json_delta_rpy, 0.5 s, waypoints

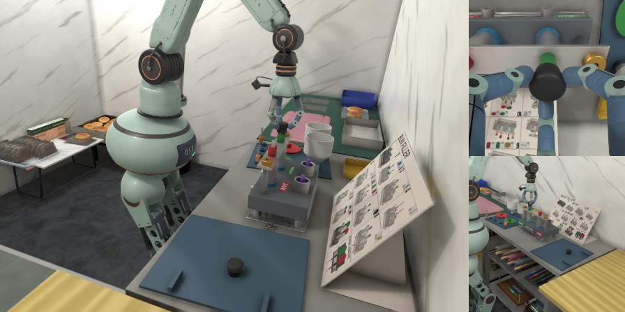R 440 -46 236, 4 0 -100, 51 86 2, 34, tips 0 -24 145, 20 15 145, -23 12 146. Base. Camera 604 -993 543, -29 87 -41, 94 34 5

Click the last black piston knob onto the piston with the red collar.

{"arm": {"position": {"x": 0.4, "y": -17.1, "z": 37.9}, "rotation": {"roll": 0.0, "pitch": -0.1, "yaw": 0.0}, "grip": 0.36, "thumb": {"thumb_x": 0.0, "thumb_y": -9.5, "thumb_z": 1.0}, "index": {"index_x": 8.7, "index_y": 2.4, "index_z": 1.3}, "middle": {"middle_x": -6.5, "middle_y": 4.2, "middle_z": 0.0}}, "base": {"forward": 0.1, "left": 0.0, "turn_left": 0.0}}
